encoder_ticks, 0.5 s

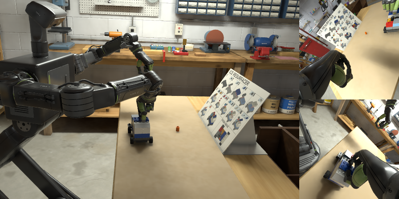R joints 95 19 -91 80 125 -70 -59, 449 36 103, 1 1 -100, -42 91 0, 8, tips 18 31 106, 18 63 107, 6 45 63, -10 43 56, -21 41 51. L joints 110 100 -82 118 97 -79 5, 356 423 186, 0 -1 -100, -97 25 0, 0, tips 17 -40 106, 20 -52 107, 6 -44 68, -10 -41 60, -22 -41 55. Torso joints 324. Base. Camera 710 -975 563, -21 92 -33, 97 24 5
3130,2260,1011,2954,3476,1254,1372,8,18,31,106,18,63,107,6,45,63,-10,43,56,-21,41,51,3299,3185,1110,3389,3154,1153,2108,0,17,-40,106,20,-52,107,6,-44,68,-10,-41,60,-22,-41,55,324,0,0,2048

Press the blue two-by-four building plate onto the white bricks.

3132,2260,993,2955,3480,1262,1365,0,18,38,103,19,53,104,6,45,63,-10,43,56,-21,41,52,3300,3182,1112,3386,3155,1149,2108,0,18,-42,105,20,-50,106,7,-44,68,-10,-42,60,-21,-41,54,322,0,0,2048
